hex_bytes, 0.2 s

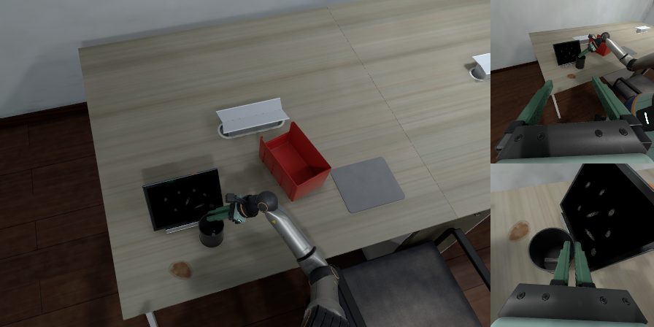R -37 1285 595, -73 67 9, 11 -1 99, 8. L -181 1023 77, 14 40 91, 99 -12 -10, 80. Camera 1372, 5 85 53, 100 -6 0

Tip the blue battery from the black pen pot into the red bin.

87A825756800800800FFF800800800800800800000
